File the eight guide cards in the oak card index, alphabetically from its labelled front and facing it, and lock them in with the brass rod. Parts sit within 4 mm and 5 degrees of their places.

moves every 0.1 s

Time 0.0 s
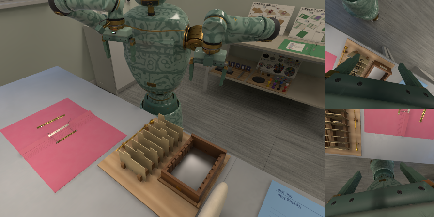C537 R456577445501600500405501532110e392529477 L544590418499600501595501469110e607548452

hold
R500499501
R500497501
R500495501e501495502 Le500497501
R500493501e501492503 L500500501e501494501
R501491501e502490503 Le501493501
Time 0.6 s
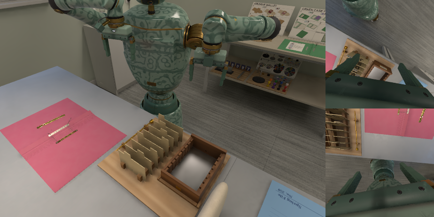C537 R456575445501600500405501532110e392527478 L544590418499600501595501469110e607547452

R501489501e502489503 Le501492501
R500487501e502488504 Le501491502
R500485501e502485505 Le500489503
R500484501e503484506 Le500489502
R500482501499500500500e503482506 Le501488502
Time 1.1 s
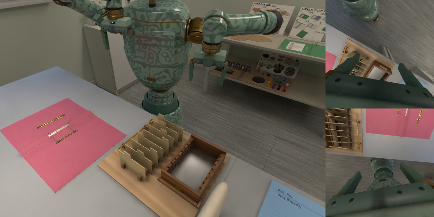C537 R456567445501600500405501532110e393520481 L544590418499600501595501469110e608541453

R500481501e503480506 Le500486502
R500479501e504478506 L500500501e500483502
R500479501e504479506 Le500483502
R500478500e505478506 Le500483502
R500478500e505478506 Le499484501
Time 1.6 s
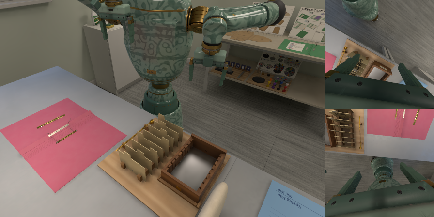C537 R456556445501600499405501532110e395509484 L544590418499600501595501469110e607533454

R500477500e505477506 Le499484501
R500476501e505477506 Le499483501
R500476501e504478506 Le499484501
R500477500e504478505 Le499485500
R500477500e504477505 Le498484500
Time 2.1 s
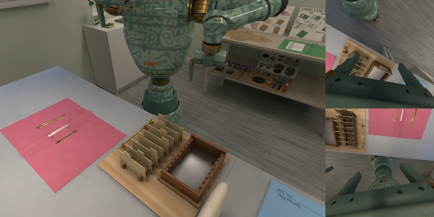C537 R456543445501600499405501532110e398497487 L544590418499600501595501469110e607524454

R500477500e504477505 Le497481500
R500480501e504479504 L501499501e497483499
R499480500e504479504 Le497484499
R499481500e503480504 Le497485499
R500482501e503481503 Le497485499
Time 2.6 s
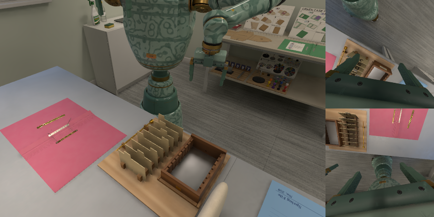C537 R456532445501600499405501532110e399485490 L545590418499600501595501469110e605515453

R500483501e503482502 Le496485498
R500485500e502483502 Le496486498
R500487500e502486501 Le497489499
R500489500501500500500e502489501 L500498500e498492499
R500491500e502491501 Le499494500
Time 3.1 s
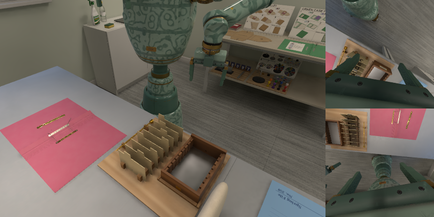C537 R456526445501600500405501532110e400477491 L545590418499600501595501469110e603509452

R500493500500500500500e501493501
R500495501e500495501
hold
hold
hold
hold
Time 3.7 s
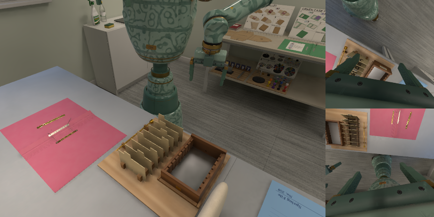C537 R456524445501600500405501532110e401475491 L545590418499600501595501469110e603507452

B500501499
B503504493
B508510482
B514517470
B519522460
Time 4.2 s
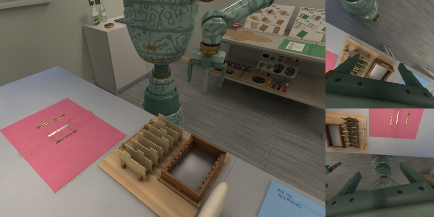C537 R454524443501600499407501536110e401475492 L541590412499600501593501465110e601507443

B524527451
B526530445
B527531443
B527531443
B526530445
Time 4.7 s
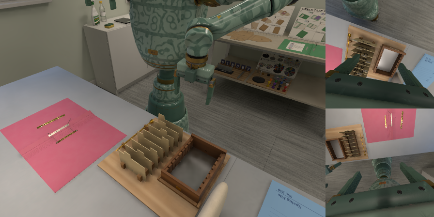C537 R446524435501600499416501554110e403475493 L525590387499600501585501447110e590507406

B523527451
B519522460
B513516472
L500498503 B507510483
hold
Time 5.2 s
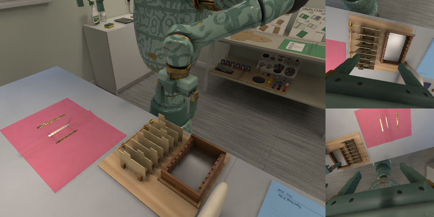C537 R439524430501600499423501564110e405475494 L512590373500600501577501436110e578507384

hold
hold
hold
hold
hold
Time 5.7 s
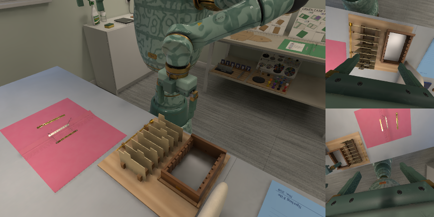C537 R439524430500600499423501564110e405475494 L512590373500600501577501436110e578507383

hold
hold
hold
L497502500500503500496
L494504499500507500489e495505497
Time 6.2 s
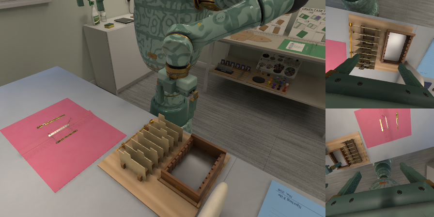C537 R440524430500600499423501564110e405475494 L512590373499600501576501435107e578507383

Re500500500 L490507498500513500500e492510496
L488510498500517500489e488512495
L486511498500518500500e486509495
L485511498500519500488e485509495
L485511497500519500500e482508495
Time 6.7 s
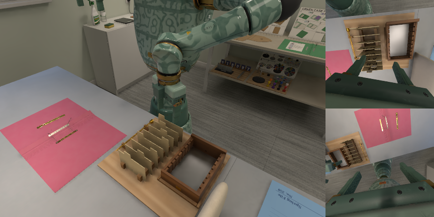C537 R440524430500600499423501564110e405475494 L505595372500600501554501416076e571512381

L485512497499519500485e484507496
L485511497499519501500e485506497
L485511498500519501486e485506497
L485512498500519500500
L485512497500519500487
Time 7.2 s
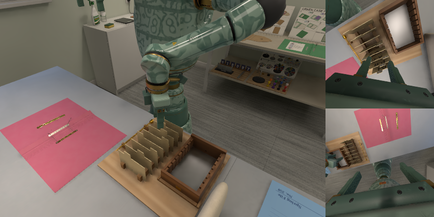C537 R440524431500600499423501564110e405475494 L497602370500600501522501402047e562516379

L485511497500519500500
L486511497499519501490
L486512497499519501500
L487513498500519500492
L488514498500519500500
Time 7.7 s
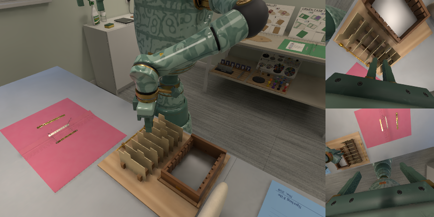C537 R440524431500600499423501564110e405475494 L490608368500600501487501401016e554521378

L489515498500519500500
L491516499499519500500
L492517499499519501500
L494517499500518501500
L496517499500517500497
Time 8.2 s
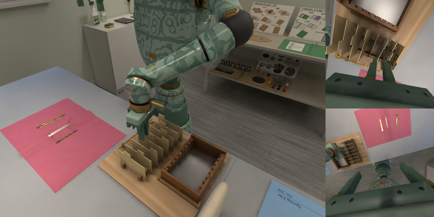C537 R439524431500600499423501564110e405475494 L485617367500600501454501411016e548528379

L498514500500514500500
L500509500499510500500
L500504500499505500500
hold
hold
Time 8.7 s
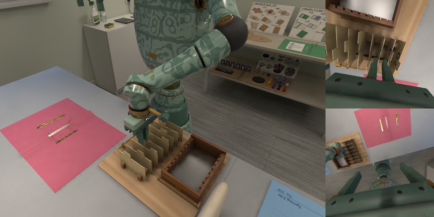C537 R439524430500600499423501564110e405475494 L484622367500600501441501420013e546531379

hold
L501505500
L500511501
L500520501
L500524500e492512503
L500522501e493511503
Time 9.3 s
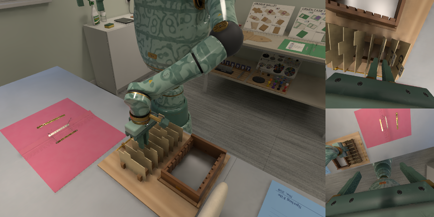C537 R439524430500600499423501564110e405475494 L484630367500600501441501419013e544536380

L500515501500500501500e494508502
L500507501e499504502
hold
hold
L500500500500500500487
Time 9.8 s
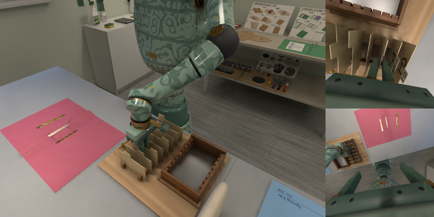C537 R440524431500600499423501564110e405475494 L484634368500600501441500419013e543538381

hold
hold
hold
L500498500
L500490500
L500480500
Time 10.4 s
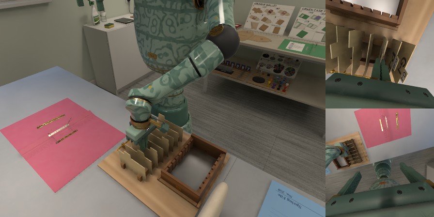C537 R439524430501600499423501564110e405475494 L484632367500600501441501419001e543537381

L500466500
L502454501
L507448501
L514451501
L527459502
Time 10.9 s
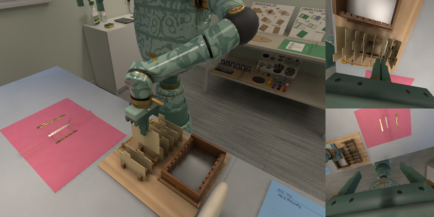C537 R439524431501600499423501564110e405475494 L487610368499600500441500420001e552524378

L540470503
L550483504e548487506
L554494505
L555501505
L554505504
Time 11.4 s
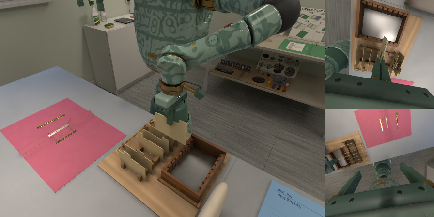C537 R440524430501600499423501564110e405475494 L511602369499600500440500420001e577519382

L553511504
L551517504
L548523504
L543526504
L532522503
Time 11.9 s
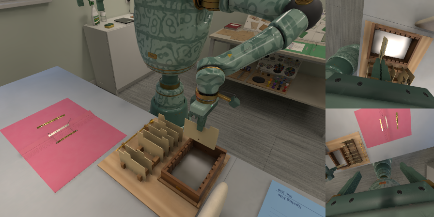C537 R440524431501600499423501564110e405475494 L537612371499600501441500420001e597522393

L521515502
L511508501
hold
hold
hold
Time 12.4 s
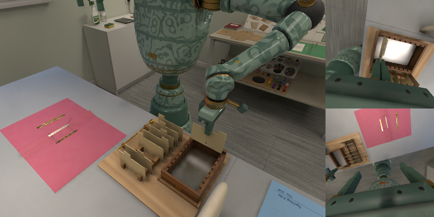C537 R440524430500600499423501564110e405475494 L543616372500600500441500420001e600522395

L500507500
L500514499
L500516500
L500516500
L500519501
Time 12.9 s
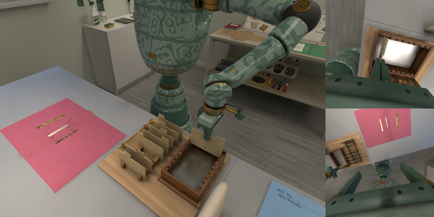C537 R440524430500600499423501564110e405475494 L543624371500600501441500420001e597524393

L501523500
L500521500
L500515501
L500509501
L500504500e495500497
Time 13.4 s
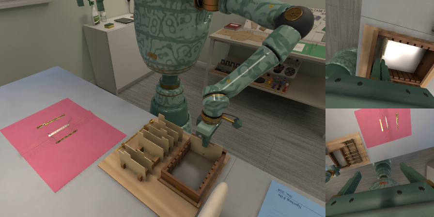C537 R440524430500600499423501564110e405475494 L543632372500600501441500419001e592527390

hold
hold
hold
L500500501500500500513
hold
hold
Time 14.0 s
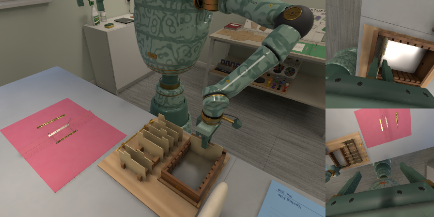C537 R440524431500600499423501564110e405475494 L543632372500600501441500419014e592527390

hold
L500495500
L498486501
L489479504
L475476510
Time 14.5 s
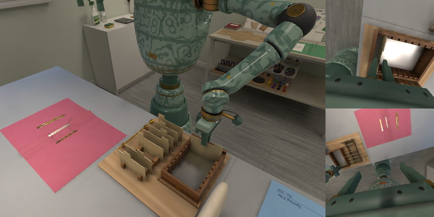C537 R440524430500600499423501564110e405475494 L541627372500600500441500419014e593525391

L463480514
L456489517
L452496518e463503482
L452499519e457503482
L452500519
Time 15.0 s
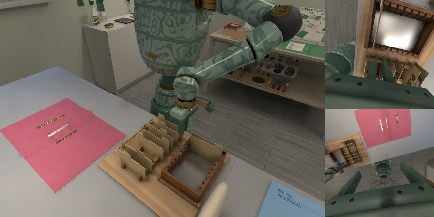C537 R440524430500600499423501564110e405475494 L518622381500600501441501420014e578526383

L452501519
L460502516
L470501512
L483501507
L493500503
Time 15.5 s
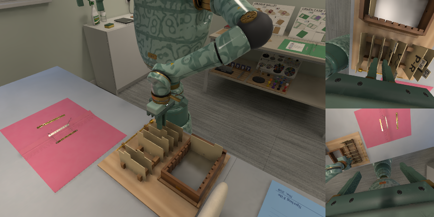C537 R439524430500600499423501564110e405475494 L500623388500600501441501420014e560529379

hold
hold
hold
L500505501
L500511501
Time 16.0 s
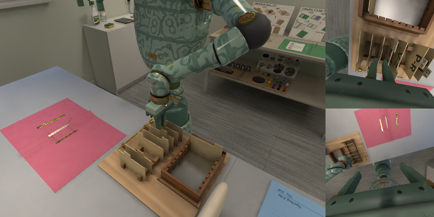C537 R440524431500600499423501564110e405475494 L499624388500600501441501420014e560529379

L500518501
L500521500
L501519500
L500514500
L500507500
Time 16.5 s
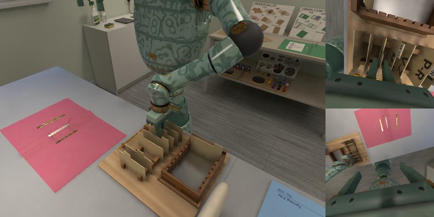C537 R440524430500600499423501564110e405475494 L499634388500600501441501420014e557535380

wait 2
L501499500500500500486
hold
L500500501
L500500501
L500498501
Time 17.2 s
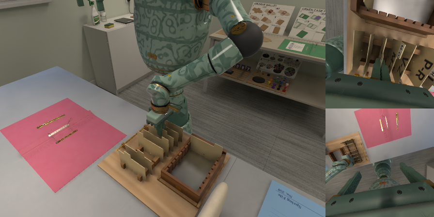C537 R440524430500600499423501564110e405475494 L500634388500600501441501419001e557535380

L500492500
L501482500
L503470499
L507461497
L519462491
